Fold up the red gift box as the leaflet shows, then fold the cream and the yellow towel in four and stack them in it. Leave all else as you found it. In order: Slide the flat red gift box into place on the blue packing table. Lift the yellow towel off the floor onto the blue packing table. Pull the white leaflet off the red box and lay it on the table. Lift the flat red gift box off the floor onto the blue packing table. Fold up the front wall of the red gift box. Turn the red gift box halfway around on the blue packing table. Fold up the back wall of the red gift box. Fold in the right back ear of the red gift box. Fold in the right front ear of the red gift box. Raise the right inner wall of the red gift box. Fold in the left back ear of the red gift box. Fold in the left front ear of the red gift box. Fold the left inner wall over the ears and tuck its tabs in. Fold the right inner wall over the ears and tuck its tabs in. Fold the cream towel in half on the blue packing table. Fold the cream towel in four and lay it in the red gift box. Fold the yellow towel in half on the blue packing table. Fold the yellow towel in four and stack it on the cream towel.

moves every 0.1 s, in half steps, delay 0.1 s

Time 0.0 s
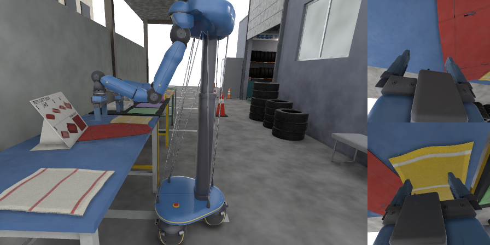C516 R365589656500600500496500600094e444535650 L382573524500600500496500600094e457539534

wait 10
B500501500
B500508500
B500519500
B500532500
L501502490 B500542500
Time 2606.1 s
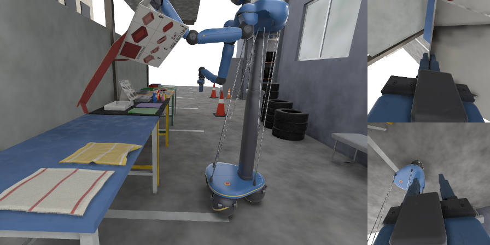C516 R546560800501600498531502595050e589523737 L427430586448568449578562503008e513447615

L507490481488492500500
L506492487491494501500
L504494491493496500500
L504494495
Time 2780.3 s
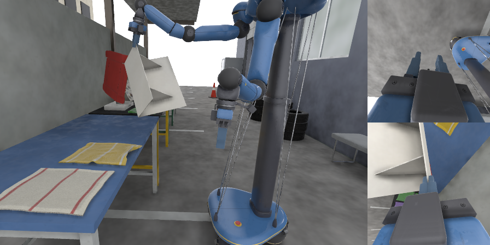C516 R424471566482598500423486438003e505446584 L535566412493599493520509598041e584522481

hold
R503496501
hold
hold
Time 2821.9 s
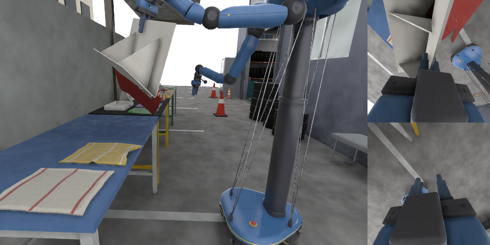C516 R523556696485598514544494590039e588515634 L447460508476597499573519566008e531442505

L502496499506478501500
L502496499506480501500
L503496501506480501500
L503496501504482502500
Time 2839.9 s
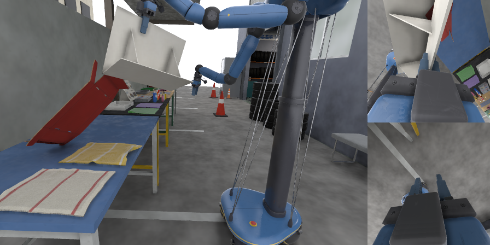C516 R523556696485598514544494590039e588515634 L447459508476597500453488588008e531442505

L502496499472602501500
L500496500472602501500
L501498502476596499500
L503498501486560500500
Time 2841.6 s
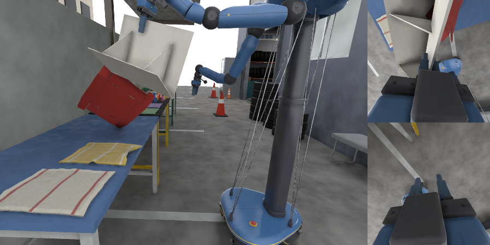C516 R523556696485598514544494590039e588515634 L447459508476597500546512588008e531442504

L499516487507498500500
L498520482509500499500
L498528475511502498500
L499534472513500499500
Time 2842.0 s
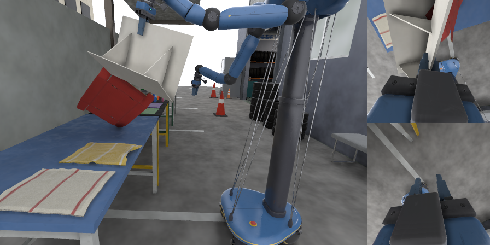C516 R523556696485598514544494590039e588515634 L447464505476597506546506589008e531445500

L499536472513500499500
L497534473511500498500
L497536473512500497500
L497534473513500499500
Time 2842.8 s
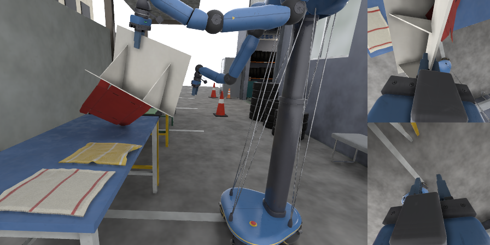C516 R523556696485598514544494590039e588515634 L445480494479595524546487588008e533449488

hold
L502498499
L501496502503500501500
hold
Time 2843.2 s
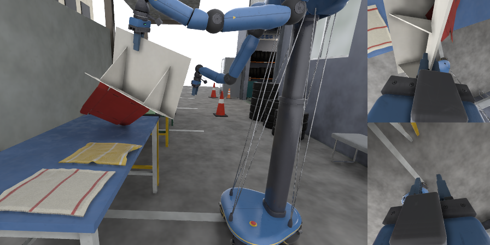C516 R523556696485598514544494590039e588515634 L445481493479594526545486588008e533449488

hold
hold
L502496499
hold
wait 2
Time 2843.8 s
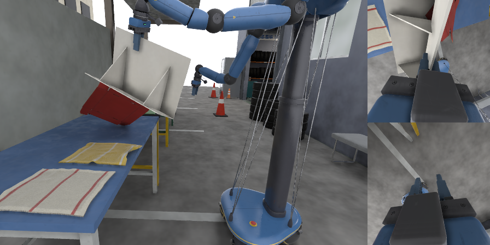C516 R523556696485598514544494590039e588515634 L445481493480594527545485588008e533448487

L513498509501476502500
L524498516503450501500
L532502520506442501500
L530498526507436500500
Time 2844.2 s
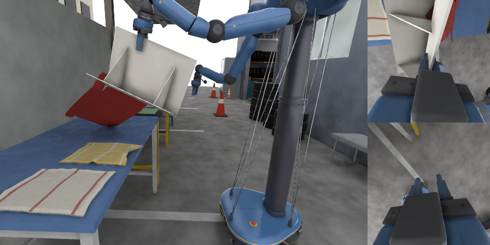C516 R523556696485598514544494590039e588515634 L448481495473594522522484596008e535459490

R503498501 L532500539509416499500
L528498548509400499500
L521500555508396502500
L510498560510396501500
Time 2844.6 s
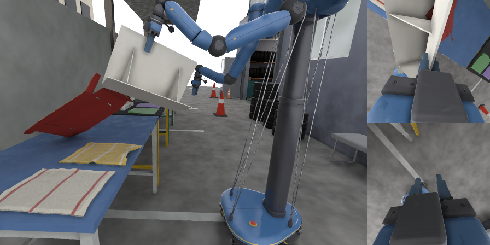C516 R523556696485598514544494590039e588515634 L454481505462593500447478582008e541474502

L496498562510394501500
L485494555510400501500
L478496544510412501500
L475496535508422502500
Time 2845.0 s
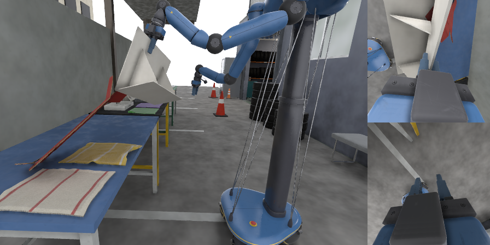C516 R523556696485598514544494590039e588515634 L451481517471593479405475521008e538465516

L488494515504466502500
L511494488501532502500
L526500467498572501500
L528500451493590500500
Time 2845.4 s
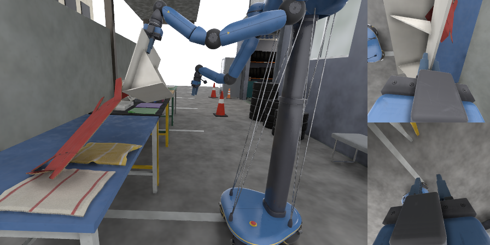C516 R523556696485598514544494590039e588515634 L452481516468593484408474531008e539468514

L520498442490600499500
L507496441491604501500
L496496441489604502500
L482496445489602502500
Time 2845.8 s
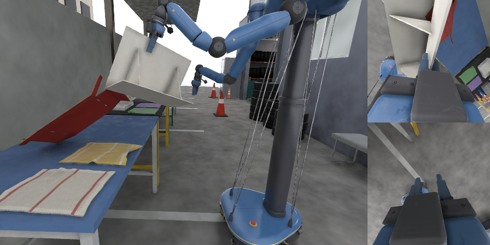C516 R523556696485598514544494590039e588515634 L454481504464593507460478589008e540474499

L473496451489600502500
L474494462489584502500
L475494476492564503500
L476492484495556503500
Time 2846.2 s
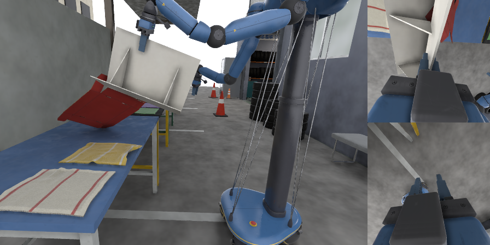C516 R523556696485598514544494590039e588515634 L448481495474594523523483596008e535460490

L481492488497544502500
L500494500498500501500
L517498513501458502500
L526500519504444502500
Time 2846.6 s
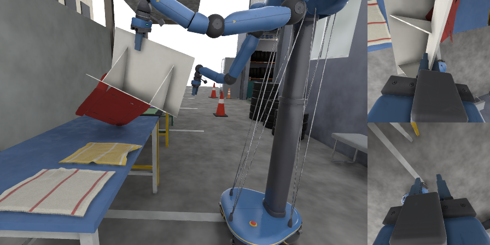C516 R523556696485598514544494590039e588515634 L447481495474594523526484595008e535459490

L529498524506436501500
L531498537507418500500
L529500550509400499500
L520500558509394499500
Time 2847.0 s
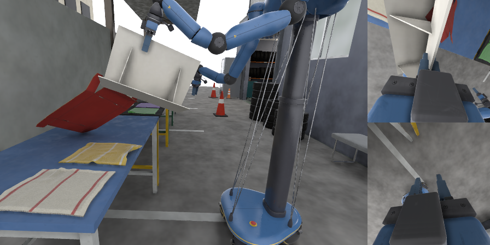C516 R523556696485598514544494590039e588515634 L453481502463593507465480591008e540473499

L508498561510394501500
L496498562510396501500
L486496556510402501500
L478494544508412502500
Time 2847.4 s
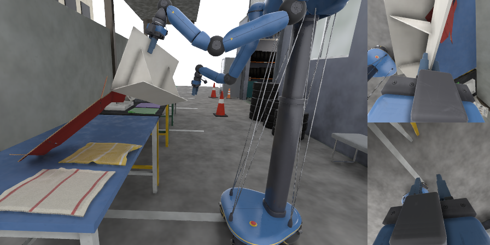C516 R523556696485598514544494590039e588515634 L453482515468593482410476536008e539468514

L476494534508422502500
L490494514504466502500
L510496486501532502500
L525500465498572501500
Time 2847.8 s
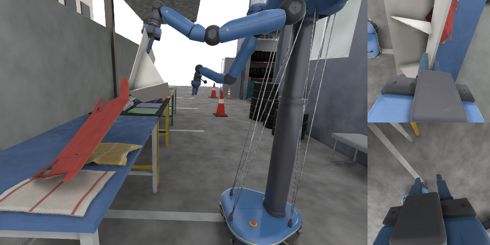C516 R523556696485598514544494590039e588515634 L450481518472594479404475515008e537463516

L527498452493590500500
L521498444490600499500
L507498441491604501500
L495496444491604501500
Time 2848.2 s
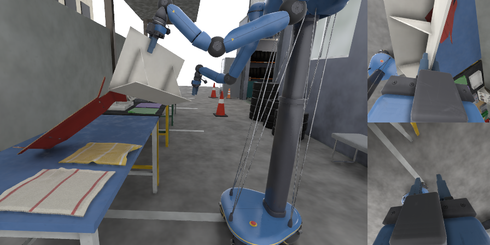C516 R523556696485598514544494590039e588515634 L455481507463593501442476578008e540474503

L483496447488604500500
L473494451489600502500
L474492462492584503500
L475492476493564504500
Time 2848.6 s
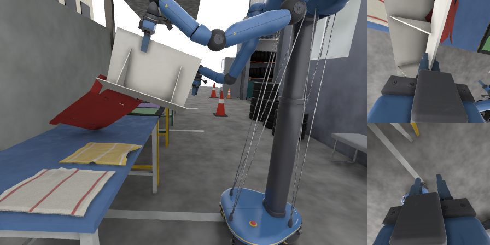C516 R523556696485598514544494590039e588515634 L449481496472594521512482598008e536464491

L475494483495554503500
L480494487496544500500
L500494500498502501500
L517496513502460503500
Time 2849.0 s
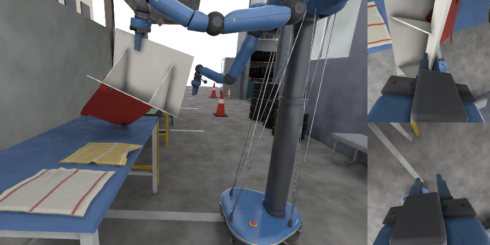C516 R523556696485598514544494590039e588515634 L446480494478594525537484592008e534453488

L528500518504444502500
L530500526504436500500
L532500539507416500500
L529500550508400502500
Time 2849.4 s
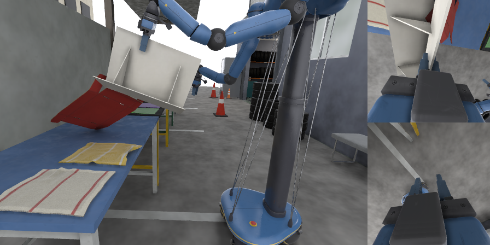C516 R523556696485598514544494590039e588515634 L452481499466593512484481597008e539471495

L519498556510394501500
L508498561510394501500
L495498560510396501500
L486496556510402501500
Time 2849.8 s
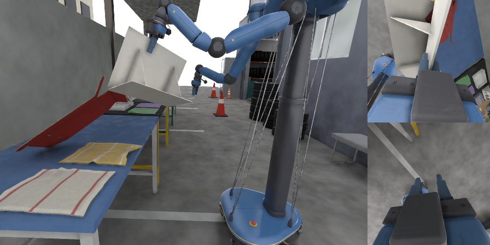C516 R523556696485598514544494590039e588515634 L454482512465593487418476552008e540472510

L480494543510414501500
L475494535508420502500
L490494514504464502500
L513496487501532502500
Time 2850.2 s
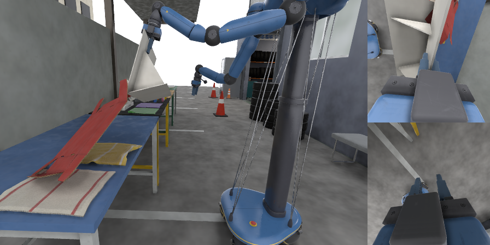C516 R523556696485598514544494590039e588515634 L450481519475593474403475503008e536458518

L525500465498574501500
L527498452493590500500
L521498444491600501500
L507498441491604501500
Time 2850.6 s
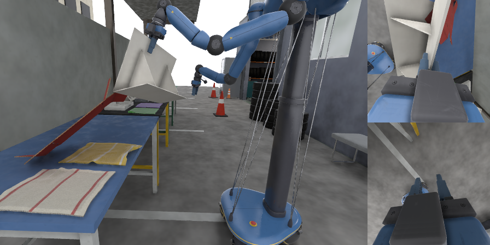C516 R523556696485598514544494590039e588515634 L454481510464593494427475563008e540473507

L496496441488606500500
L482496445488604500500
L473496451489600502500
L472492463492584503500
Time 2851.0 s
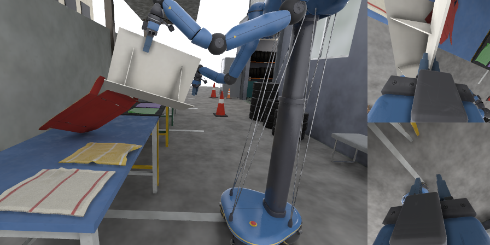C516 R523556696485598514544494590039e589515634 L451481498469593517497481598008e538468493

L475492476494564502500
L475492483494556502500
L478494488495548503500
L489494493497528502500
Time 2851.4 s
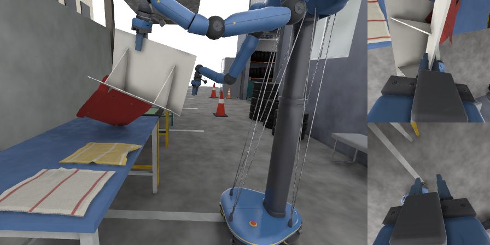C516 R523556696485598514544494590039e588515634 L445481494479594526542484590008e533451488

hold
hold
hold
hold
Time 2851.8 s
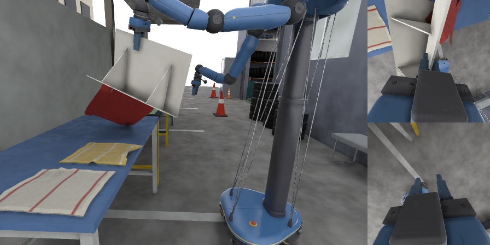C516 R523556696485598514544494590039e588515634 L445481493479594526545485588008e533449488

L503496501500502500500
hold
hold
hold
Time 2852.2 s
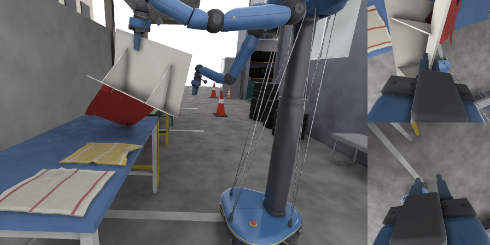C516 R523556696485598514544494590039e588515634 L445481493480594526545485588008e533449488

hold
hold
hold
hold
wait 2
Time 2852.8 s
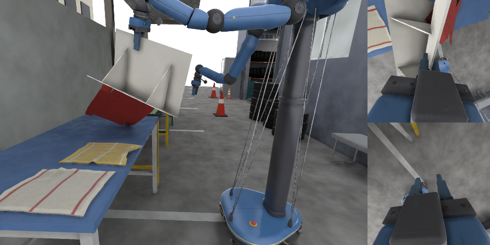C516 R523556696485598514544494590039e588515634 L445481493480594526545485588008e533449488

hold
hold
hold
hold
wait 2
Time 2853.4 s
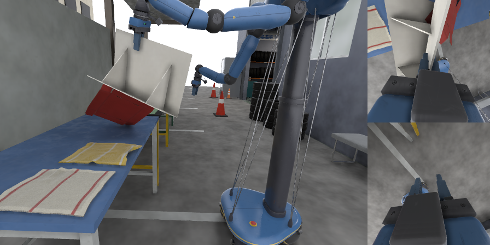C516 R523556696485598514544494590039e588515634 L445481493480594526545485588008e533449488

hold
hold
hold
hold
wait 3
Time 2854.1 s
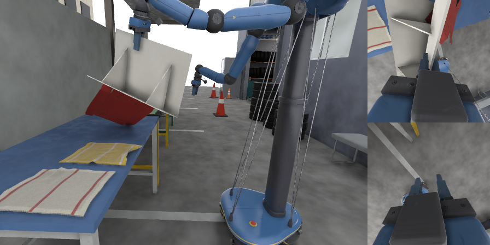C516 R523556696485598514544494590039e588515634 L445481493480594526545485588008e533449488

hold
hold
hold
hold
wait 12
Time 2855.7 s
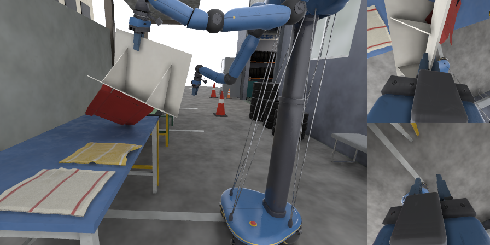C516 R523556696485598514544494590039e588515634 L445481493480594526545485588008e533449488

hold
hold
hold
hold
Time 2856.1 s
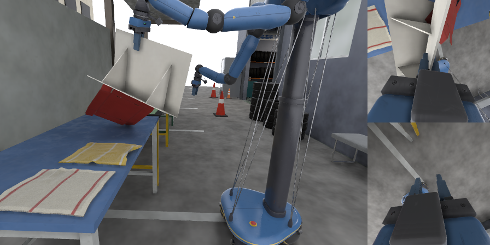C516 R523556696485598514544494590039e588515634 L445481493480594526545485588008e533449488

hold
hold
hold
hold
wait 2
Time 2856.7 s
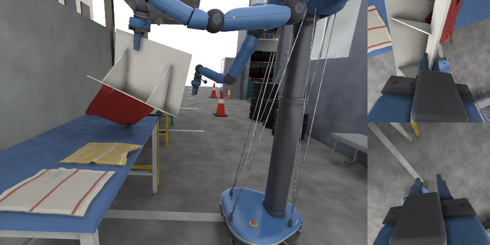C516 R523556696485598514544494590039e588515634 L445481493480594526545485588008e533449488

hold
hold
hold
hold
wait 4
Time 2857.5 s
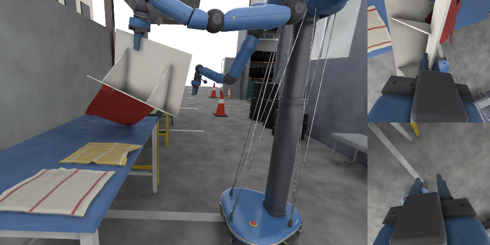C516 R523556696485598514544494590039e588515634 L445481493480594526545485588008e533449488

hold
hold
hold
hold
hold
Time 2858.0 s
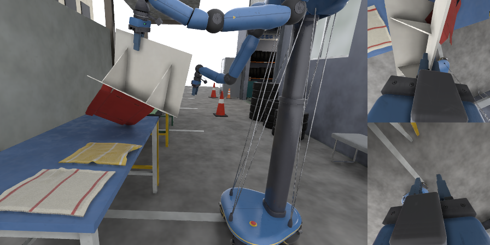C516 R523556696485598514544494590039e588515634 L445481493480594526545485588008e533449488

hold
hold
hold
hold
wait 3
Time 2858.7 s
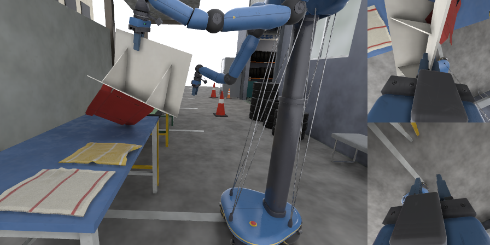C516 R523556696485598514544494590039e588515634 L445481493480594526545485588008e533449488

hold
hold
hold
hold
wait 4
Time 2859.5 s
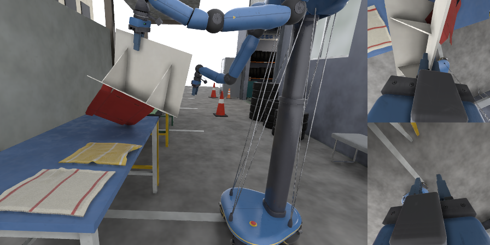C516 R523556696485598514544494590039e588515634 L445481493480594526545485588008e533449488

hold
hold
hold
hold
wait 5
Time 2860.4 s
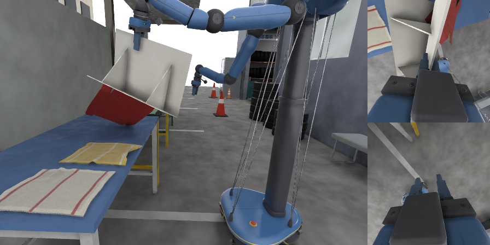C516 R523556696485598514544494590039e588515634 L445481493480594526545485588008e533449488

hold
hold
hold
hold
hold
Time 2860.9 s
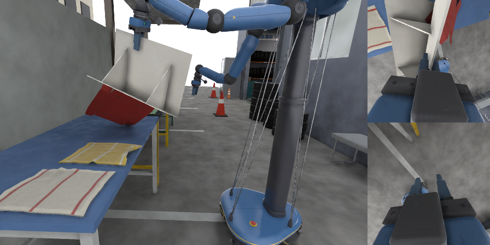C516 R523556696485598514544494590039e588515634 L445481493480594526545485588008e533449488

hold
hold
hold
hold
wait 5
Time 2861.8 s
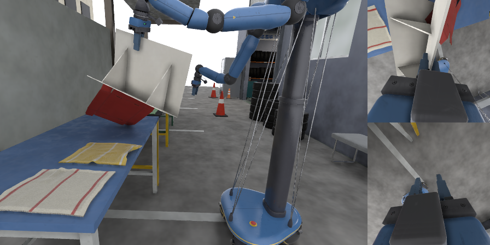C516 R523556696485598514544494590039e588515634 L445481493480594526545485588008e533449488

hold
hold
hold
hold
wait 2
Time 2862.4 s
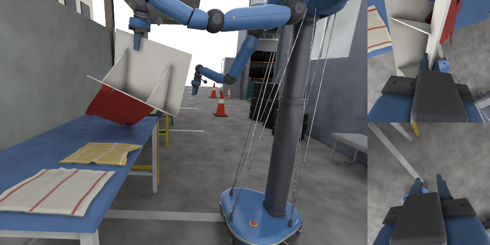C516 R523556696485598514544494590039e588515634 L445481493480594526545485588008e533449488

hold
hold
hold
hold
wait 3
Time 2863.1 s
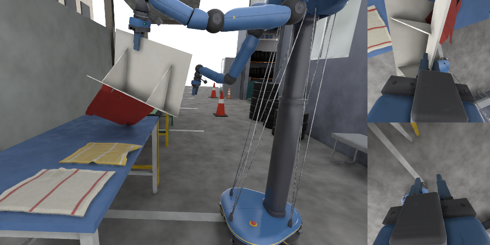C516 R523556696485598514544494590039e588515634 L445481493480594526545485588008e533449488

hold
hold
hold
hold
hold
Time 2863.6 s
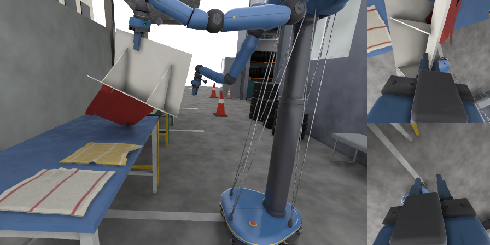C516 R523556696485598514544494590039e588515634 L445481493480594526545485588008e533449488

hold
hold
hold
hold
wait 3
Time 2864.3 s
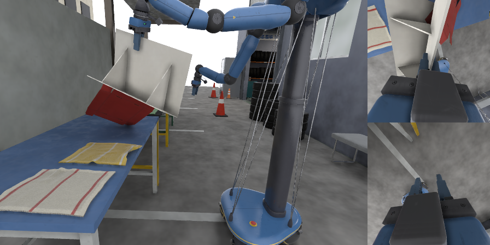C516 R523556696485598514544494590039e588515634 L445481493480594526545485588008e533449488

hold
hold
hold
hold
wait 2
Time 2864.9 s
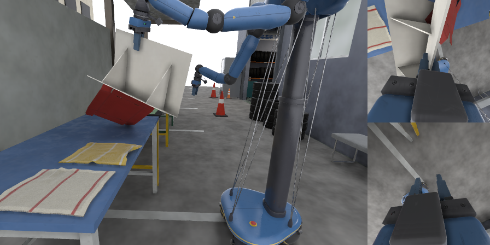C516 R523556696485598514544494590039e588515634 L445481493480594526545485588008e533449488

hold
hold
hold
hold
hold
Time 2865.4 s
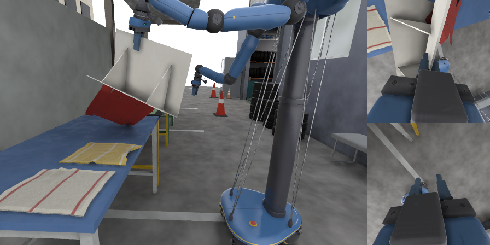C516 R523556696485598514544494590039e588515634 L445481493480594526545485588008e533449488

hold
hold
hold
hold
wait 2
